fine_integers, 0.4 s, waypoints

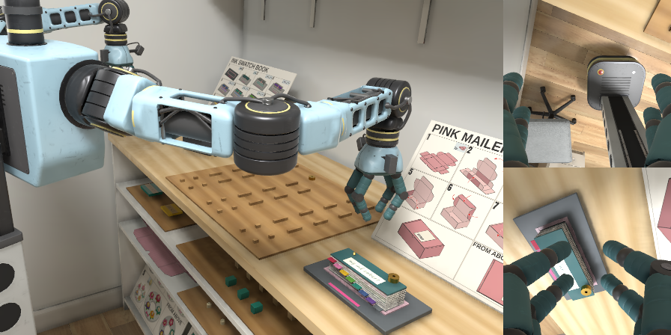R 407 -566 136, -4 -4 -100, 77 -64 -1, 27, tips 19 -22 131, 19 22 131, -19 21 131, -19 -21 131. L 416 222 237, 0 0 -100, 0 -100 0, 112, tips 19 66 131, 19 -66 131, -19 -66 131, -19 66 131. Base. Camera -401 -877 538, 74 56 -36, 62 -79 4
40686,-56584,13608,28285,13182,-885,2739,1852,-2156,13086,1857,2204,13116,-1857,2146,13116,-1857,-2143,13112,41570,22194,23705,-31401,-7,34,11170,1857,6610,13104,1857,-6607,13105,-1857,-6607,13104,-1857,6614,13101,0,0,0

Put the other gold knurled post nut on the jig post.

46299,-50144,13592,28582,12647,-617,2713,1848,-2137,13082,1857,2279,13051,-1857,2109,13059,-1857,-2113,13053,41547,22198,23716,-31422,-9,36,11170,1857,6610,13104,1857,-6607,13105,-1857,-6607,13105,-1857,6614,13101,41,43,9
